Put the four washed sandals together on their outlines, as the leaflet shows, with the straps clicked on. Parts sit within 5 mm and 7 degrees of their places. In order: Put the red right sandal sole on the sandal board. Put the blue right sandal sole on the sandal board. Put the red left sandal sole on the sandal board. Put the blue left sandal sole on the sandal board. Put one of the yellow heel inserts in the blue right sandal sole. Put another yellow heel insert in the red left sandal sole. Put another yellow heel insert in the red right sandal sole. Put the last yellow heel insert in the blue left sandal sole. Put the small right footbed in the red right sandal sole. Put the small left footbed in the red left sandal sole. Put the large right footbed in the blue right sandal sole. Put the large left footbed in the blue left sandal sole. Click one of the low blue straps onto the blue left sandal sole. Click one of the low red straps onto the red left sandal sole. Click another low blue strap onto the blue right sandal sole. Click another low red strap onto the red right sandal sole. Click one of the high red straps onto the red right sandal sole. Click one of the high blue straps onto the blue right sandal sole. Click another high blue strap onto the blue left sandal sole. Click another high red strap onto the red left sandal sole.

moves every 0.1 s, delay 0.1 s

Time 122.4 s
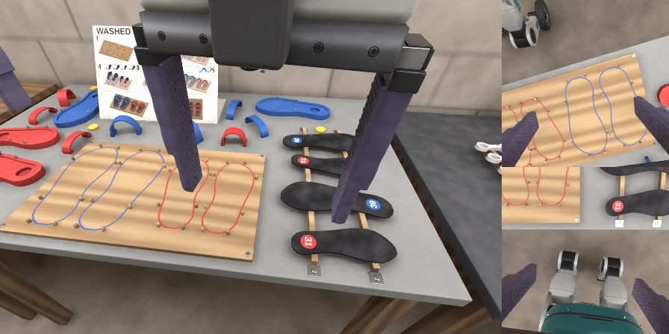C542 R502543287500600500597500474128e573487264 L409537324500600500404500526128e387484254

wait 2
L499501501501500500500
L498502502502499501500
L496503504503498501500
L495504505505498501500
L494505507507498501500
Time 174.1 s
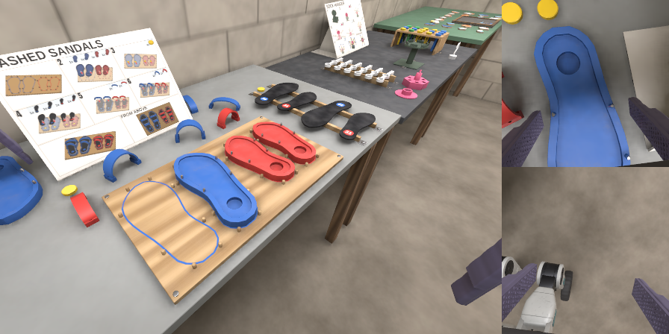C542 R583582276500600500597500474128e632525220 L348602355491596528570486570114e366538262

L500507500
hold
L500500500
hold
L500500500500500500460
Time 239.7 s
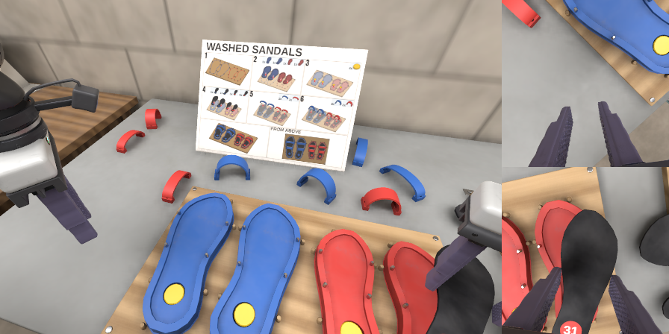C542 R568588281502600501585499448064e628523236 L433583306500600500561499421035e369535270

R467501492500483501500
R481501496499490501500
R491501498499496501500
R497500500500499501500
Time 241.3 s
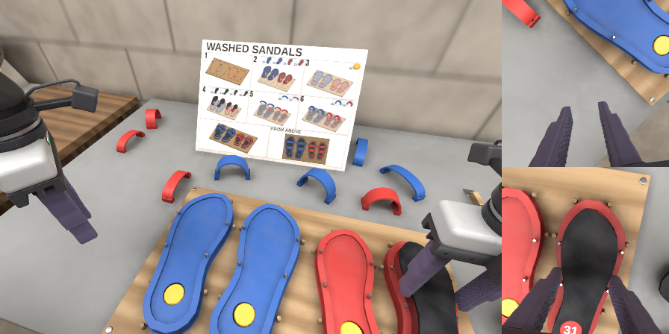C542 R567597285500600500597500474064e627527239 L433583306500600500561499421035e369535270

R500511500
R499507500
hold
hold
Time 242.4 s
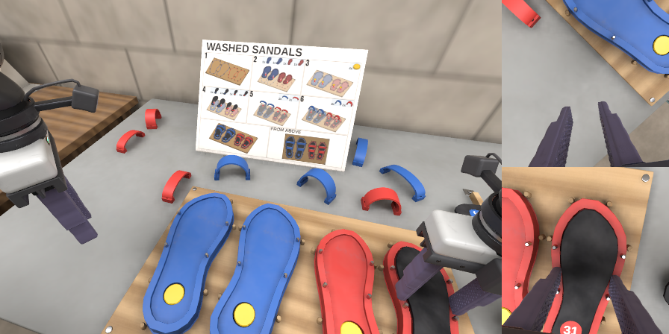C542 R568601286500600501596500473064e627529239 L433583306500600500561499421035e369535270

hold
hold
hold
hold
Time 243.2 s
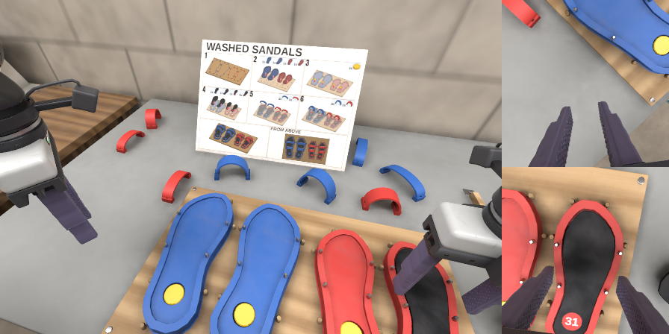C542 R568595285500600501596500473084e627527239 L433583306500600500561499421035e369535270

R520472483500517500500
R533482472500528500500
R542491465499535500500
R545497462499538500500
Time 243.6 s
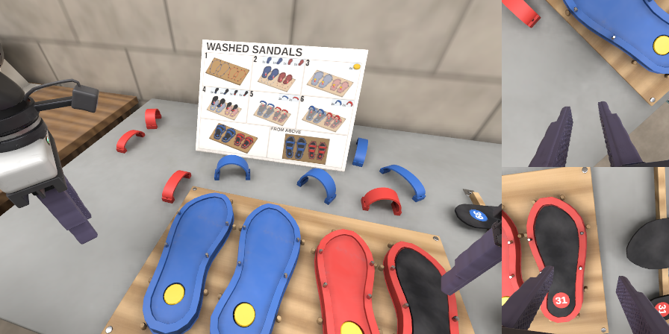C542 R579585276500600502583501444084e631526226 L433583306501600500561499421035e369535270

R545500462499539500500
R546501462499539500500
R546501461499539500500
R546500461499539499500
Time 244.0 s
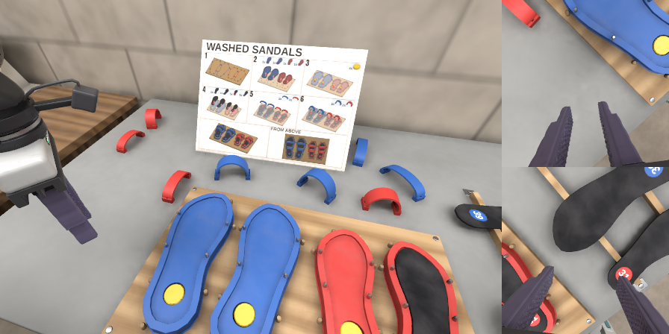C542 R599585260500600501538501407084e634534198 L433583306501600499561499421035e369535270

R544500464499537499500e485523455
R539501468499533499500
R530501475499525499500
R520500483499517499500e491500481
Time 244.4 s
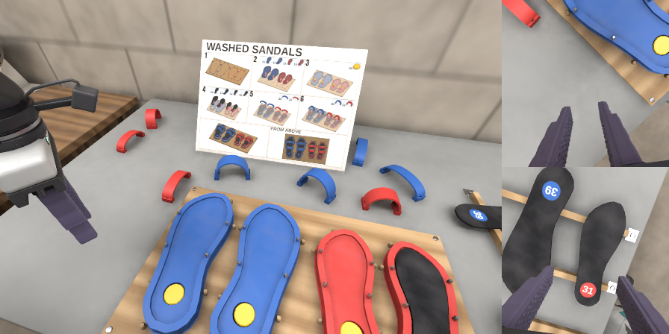C542 R616585245500600501486501401084e628544177 L433583306501600499561499421035e369535270

R512500491499509499500
hold
R502500500500501500500
hold
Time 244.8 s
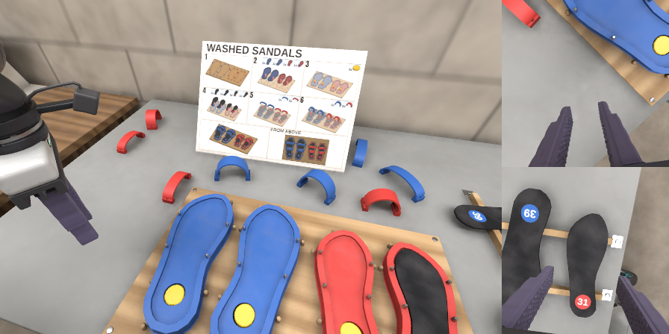C542 R620585242500600500475500403084e625545172 L433584306500600500561499421035e369535270

R500500500
R500505500
R500514501e498496496
R500523501e496494491
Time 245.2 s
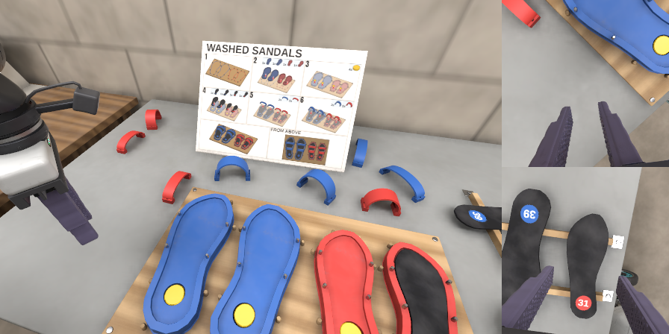C542 R621587242500600500474500403084e625545171 L433584306500600500561499421035e369535270

R500529501
R501529501
R500526501
R500521500
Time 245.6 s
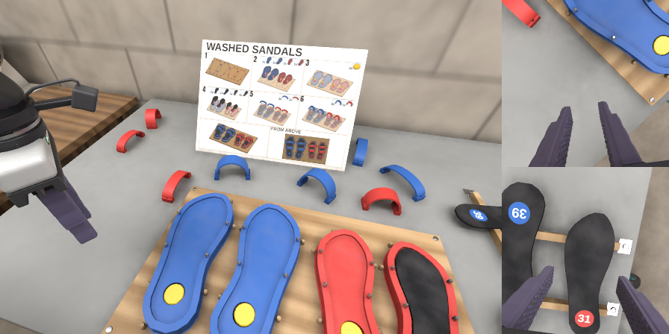C542 R621598242500600500474500403084e624542168 L433583306500600500561499421035e369535270

R500516500
R500511500
hold
hold
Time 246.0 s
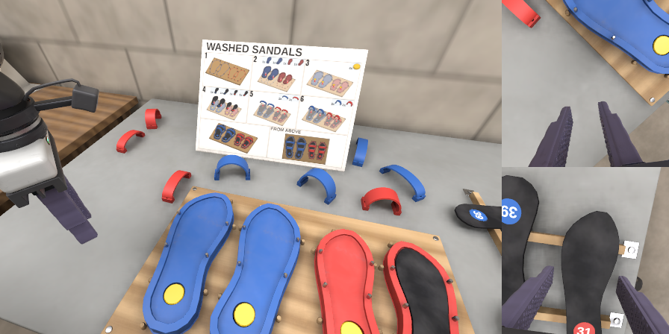C542 R621605242500600500474500403084e623542167 L433583306500600500561499421035e369535270

hold
R500500500500500500460
R500500500500500500460
R500500500500500500460
hold
R500500500500500500460
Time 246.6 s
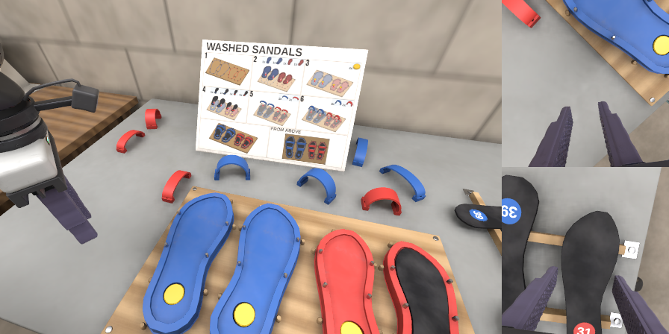C542 R621605242500600500474500403065e623542167 L433583306500600500561499421035e369535270

R500500500500500500490
R500494500500500500490
R499483501500500500490
R494474506500497500500
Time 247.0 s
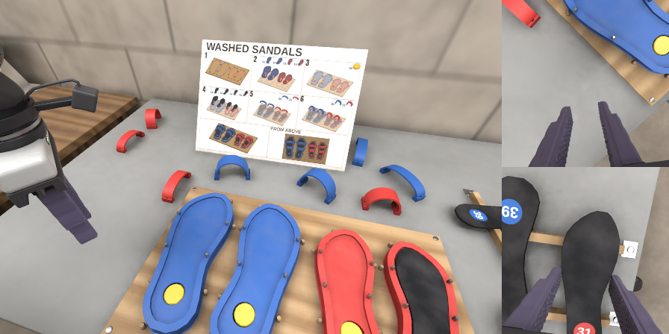C542 R621603242500600500474500403064e623542167 L433583306500600500561499421035e369535270

R486472512500492500500
R474477522500486500500
R462483532500480500500
R455488537499476500500
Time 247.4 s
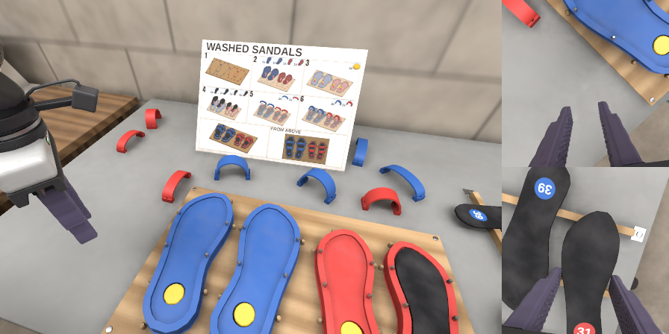C542 R612592249501600501490501401064e627540175 L433583306500600500561499421035e369535270

R453490538500475501500
R451492537500475501500
R449494534501474501500e502483566
R446497531501474501500e496482565
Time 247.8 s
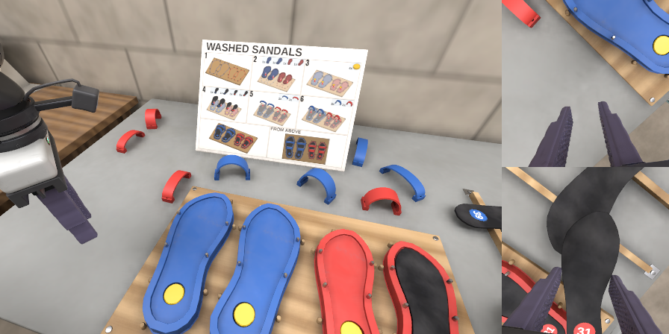C542 R591588265501600499528499404064e634535202 L433583306500600500561500421035e369535270

R444498527501474501500e490483564
R442501523500474501500
R442504520500474501500
R441506517501474501500
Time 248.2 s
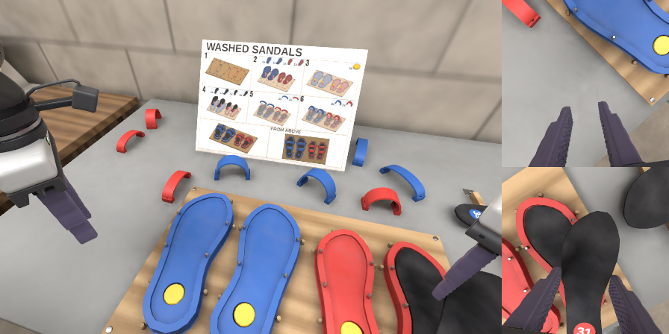C542 R567587276501600499563499422064e630528232 L433583306500600500561500421035e369535270

R440507514501474501500
R440507512501475501500e461496553
R441509510500476501500e457497548
R448508509500479501500
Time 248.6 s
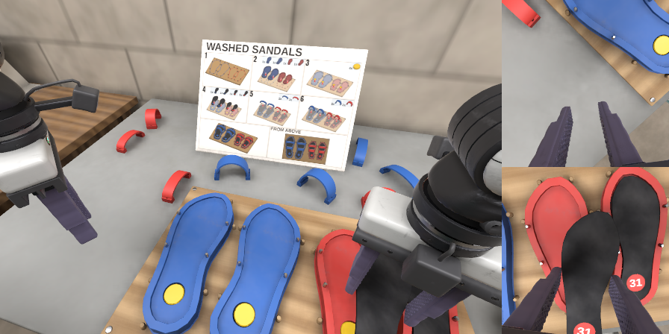C542 R541590282501600500588499452064e614526258 L433583306500600500561500421035e369535270

R459507507501483501500
R472505505501488502500
R484503503500494501500
R493501502500497501500
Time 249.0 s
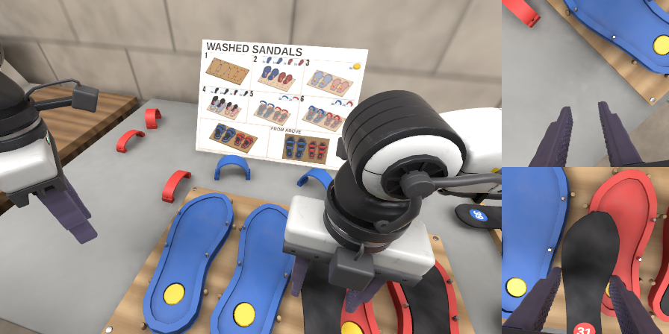C542 R524593284500600500596500473064e599526272 L433583306500600500561499421035e369535270

hold
hold
hold
hold
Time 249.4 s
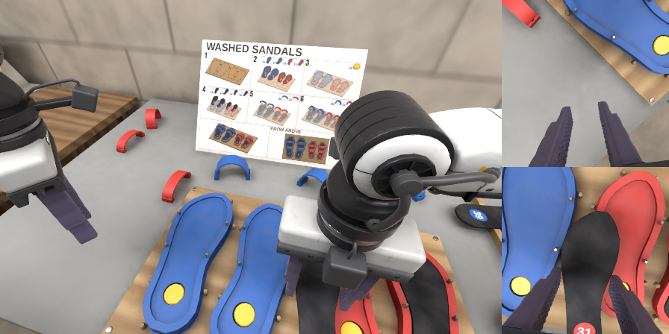C542 R523593284500600500597500475064e598527273 L433583306500600500561499421035e369535270

R512500507
R524500514
R531501517
R531503518500500499500
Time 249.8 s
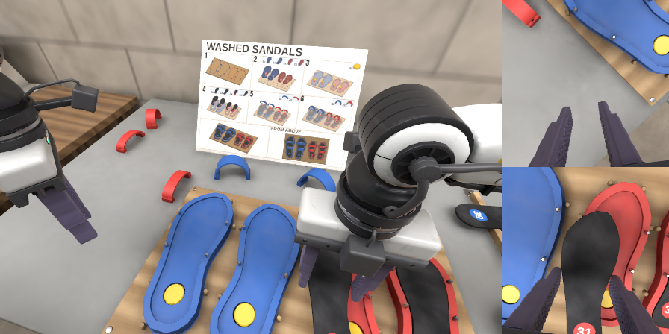C542 R530593288499600500597501475064e602528270 L433583306500600500561499421035e369535270

R522509513
R513514507
R506516503
R502514502
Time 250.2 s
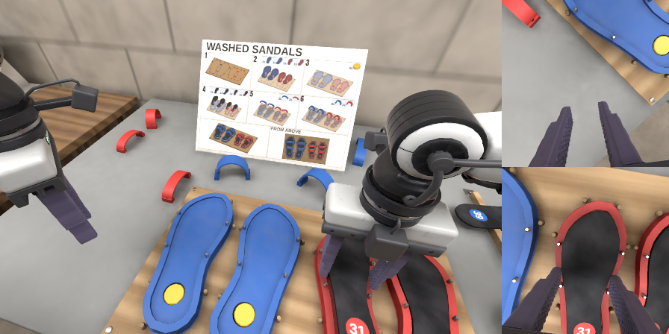C542 R539598293500600500597500474064e608531265 L433583306500600500561499421035e369535270

R500508500
hold
hold
hold
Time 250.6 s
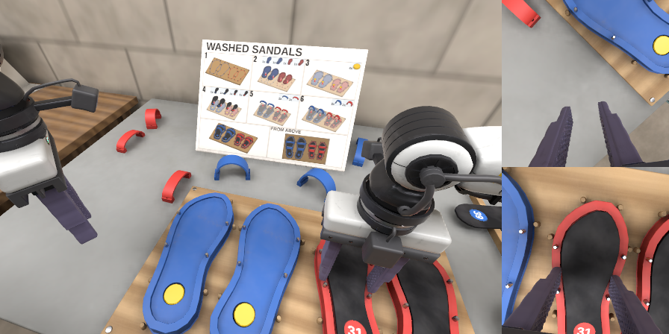C542 R539601293500600500597500475064e608533265 L433583306500600500561499421035e369535270

hold
R499500501
hold
R500500500
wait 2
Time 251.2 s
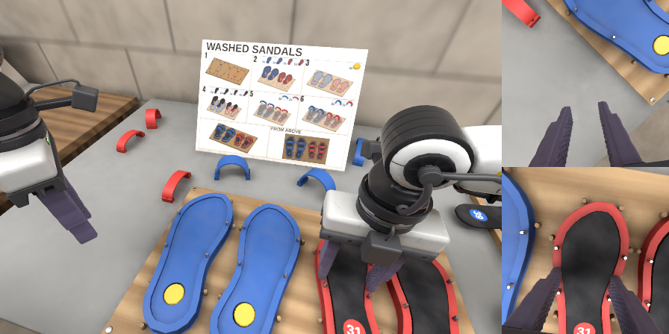C542 R539601293500600500597500474064e608533266 L433583306500600500561499421035e369535270

R500500500500501500519
hold
R500500500500500500500
hold
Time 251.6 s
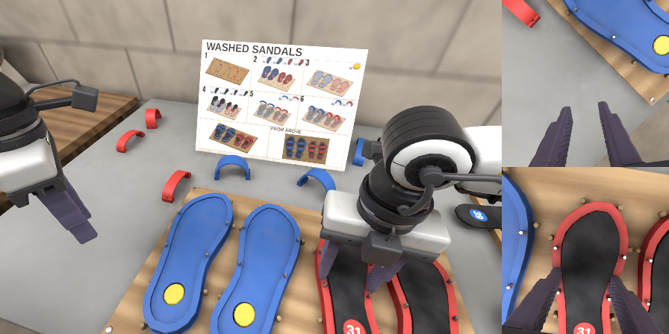C542 R539601293500600500596500474064e608533265 L433583306500600500561499421035e369535270

hold
hold
R500498500
R500487500
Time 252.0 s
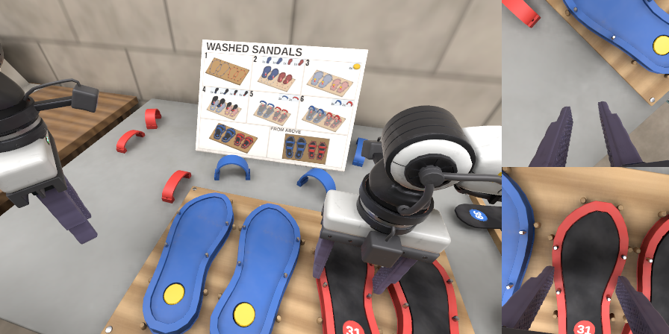C542 R539601293500600500597500474083e608533265 L433583306500600500561499421035e369535270

R501475500500501500500e500485498
R508469497500504500500e505481492
R518469495500510500500
R536477490500519500500
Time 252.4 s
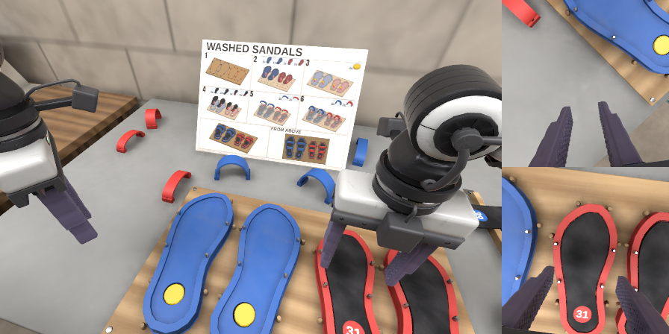C542 R541590293500600501595500470083e609527264 L433583306500600499561499421035e369535270

R551486486499527500500
R559495484499531500500
R562499484500532500500
R562500483500533500500e527505442
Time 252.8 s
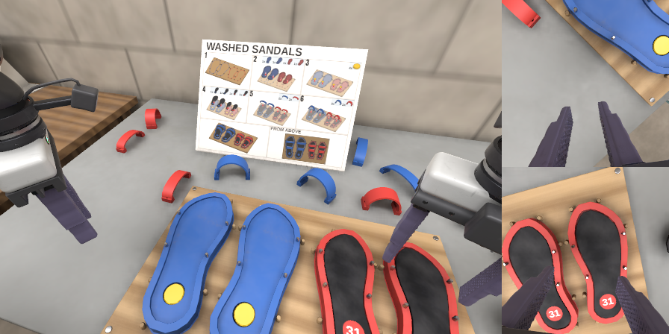C542 R563584287500600500575500434083e623526247 L433583306501600500561499421035e369535270

R562500483499533499500
R562500484499533499500
R563501484499533499500
R563501483499533499500
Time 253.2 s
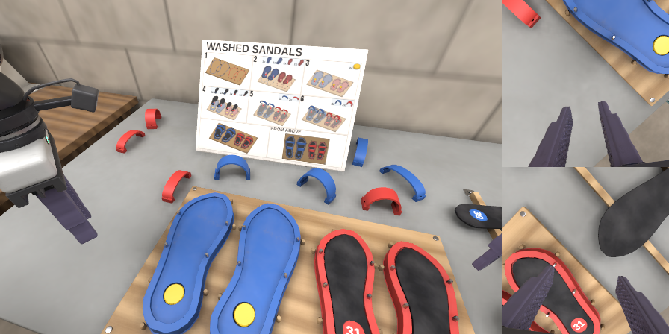C542 R591584280500600500534500406083e633530222 L433583306501600500561499421035e369535270

R561500484500532499500
R555500485500529499500
R548500487500525499500
R534500491500518499500
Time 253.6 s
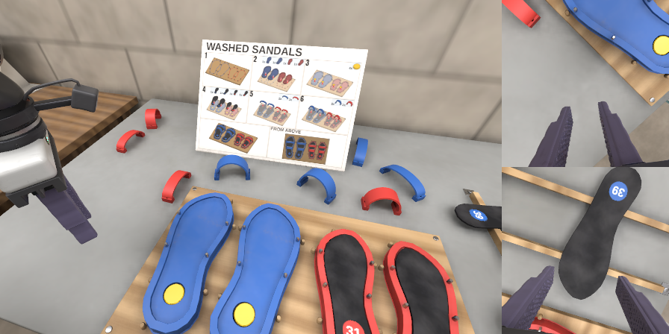C542 R616584273499600500488500401083e634534203 L433583306501600500561499421035e369535270

R520500496500511499500
R509500499
hold
hold
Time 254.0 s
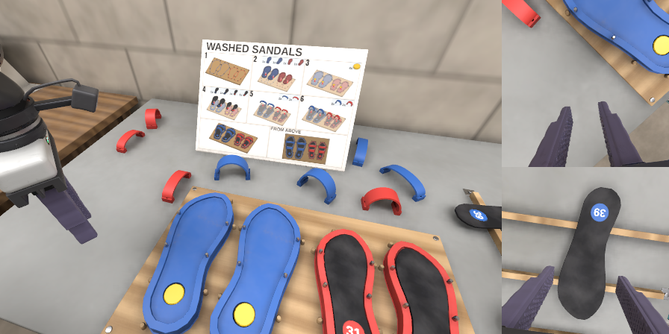C542 R624584271500600500474500403083e634535199 L433583306500600500561499421035e369535270

R500500500
R500502500500500500519
R500509500
R500519501
R500527501
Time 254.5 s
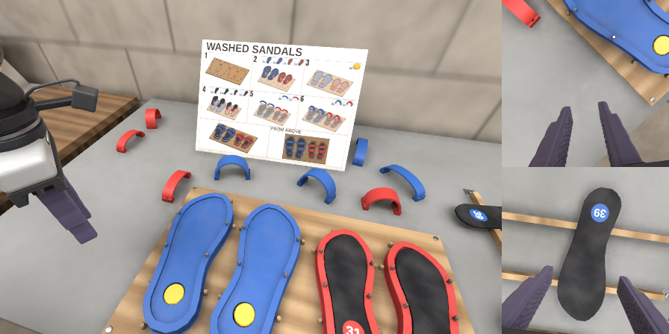C542 R624586271500600500474500403097e634536198 L433583306500600500561499421035e369535270

R499531501
R499528500
R500524500500500500500
R500519500
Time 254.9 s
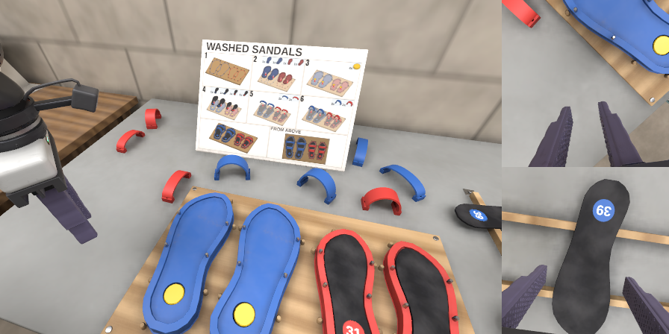C542 R623598271500600500474500403102e634537197 L433583306500600500561499421035e369535270

R500514500
R500507500
R500502500
hold
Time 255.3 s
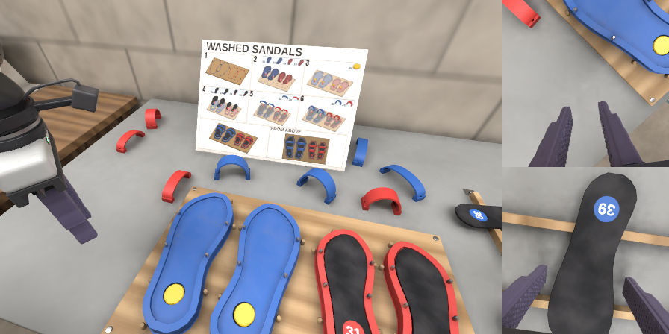C542 R623605271500600500475500403102e634538197 L433583306500600500561499421035e369535270

hold
R500500500500500500460
R500500500500500500460
R500500500500500500460
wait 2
R500500500500500500460
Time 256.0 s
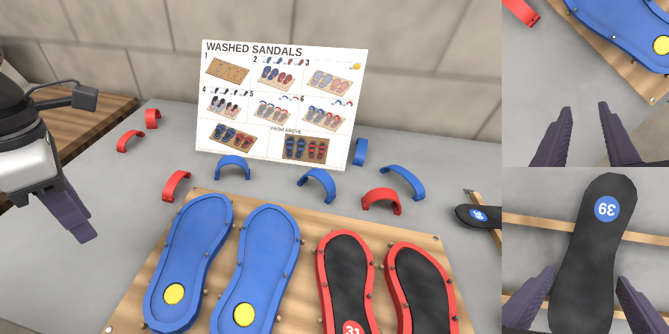C542 R623605271500600500475500403079e634538197 L433583306500600500561499421035e369535270

R500500500500500500490
R500500500500500500490
R500493500500500500490
R499481500
R494471502500502500500
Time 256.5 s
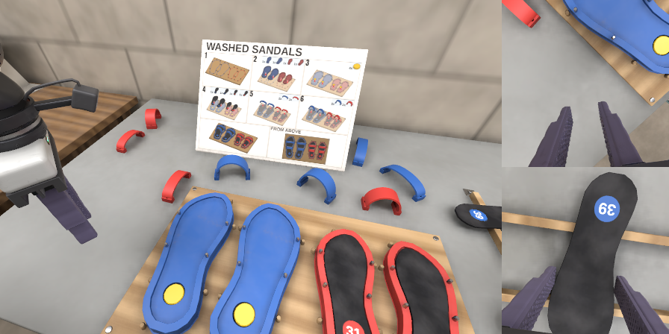C542 R623603271500600500474500403078e634538197 L433583306500600500561499421035e369535270

R486466504499506500500
R473468508499511500500e501491518
R457477511500516500500e500487526
R446487514500520500500e501489532
